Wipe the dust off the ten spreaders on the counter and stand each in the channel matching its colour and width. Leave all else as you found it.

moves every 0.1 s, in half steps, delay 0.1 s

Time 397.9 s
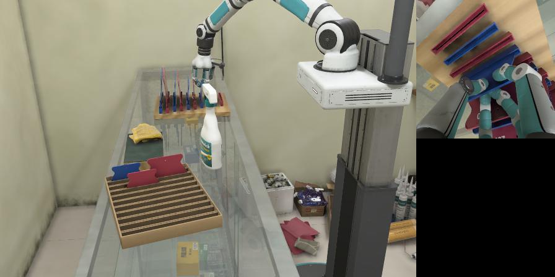C523 R488642743489599507401490489003t500493646i529493644m506509644r494508643l464491648e554524678

Rt500492500
Rt500493501i507498500r496505500l492498500
Rt500498501i511496502r497504502l498498500
Rt500501500i509496502r499502502l501498499
Rt500502500i505497502r501499502l503499499
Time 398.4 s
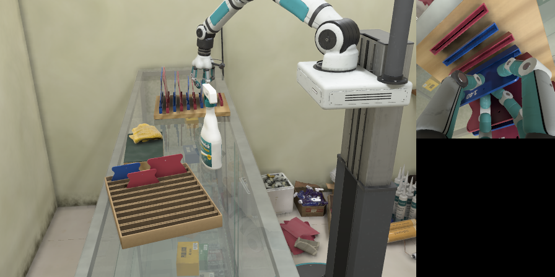C523 R488642743489599506401490489017t500485647i542488645m509512646r489514644l455487648e555524678

R503498499r501499501
Ri500499501r501499501
Rl501499500
Rr501500502
Rr501500501
R503494497
R503478497500502500500
R504458495498502499500
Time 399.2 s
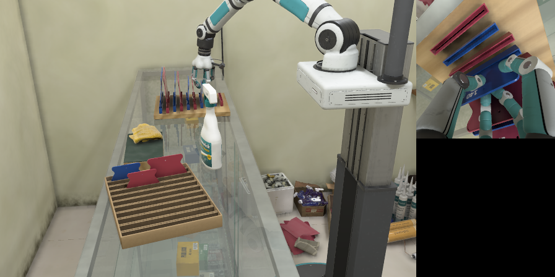C523 R488642743489599506401490489015t500486647i543487646m509512646r490514647l457486647e555524677

R508438473499492497500
R509428444498480493500
R507434406497468489500
R501452377496458486500
R491472361496454486500
